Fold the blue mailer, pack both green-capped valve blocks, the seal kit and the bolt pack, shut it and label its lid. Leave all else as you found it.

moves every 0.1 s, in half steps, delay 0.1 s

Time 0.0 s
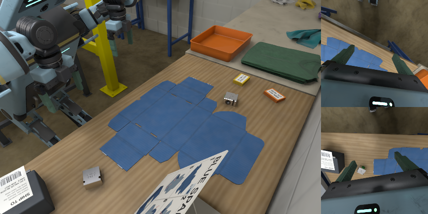C542 R423603379500600500541499591110e374561320 L457600459500600500541500591110e467561534

hold
R500494500e508512497 L500494500e507512495
R500482500e521526495 L498482500e518526486
R500468500e527526498 L498468500e523526479
R500454500e528516502 L500454500e520518475
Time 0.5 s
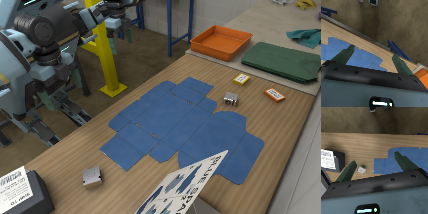C542 R423600379500600501541499591110e376564320 L456597459500600500541500591110e468564532

R500448502498500500500e527508506 L500448500500500498500e516510474
R500456500e519498507 L500456500e511500479
R500460500e513490506 L500460500500500500500e506492483
R500460500500500500500e511486506 L500458500e504486486
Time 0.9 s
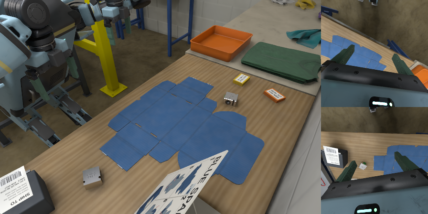C542 R423589379501600500541500591110e381565321 L457587459501600499541500591110e472566527

R500458500e511486508 L500458500e501474490
R500458500e509480507 L500458500e497464495
R500460500e501472506 L500460500e494460499
R500472500e494468503 L500472498e493464505
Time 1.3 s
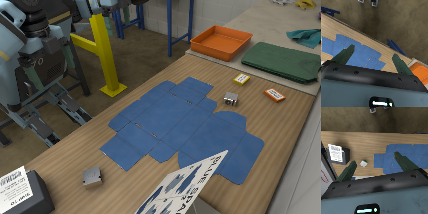C542 R423580379501600500541500591110e383562322 L457577459501600499541500591110e472560525

hold
L502500500
R500502498502500502500 L502502500502500502500
L500496500
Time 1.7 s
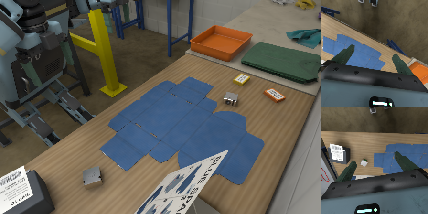C542 R423578379500600500541500591110e382558323 L457576459501600500541500591110e471556526

R500498500500500500500 L498498500500500500500
hold
B501502499
B502506496
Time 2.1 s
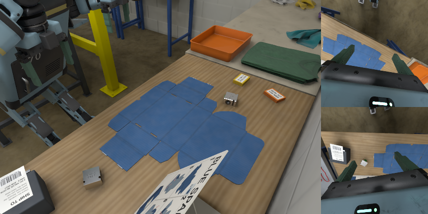C542 R423578379500600501541499591110e383558323 L457575459500600500541500591110e471556525

B504511493
B506516490
B508521487
B509525484
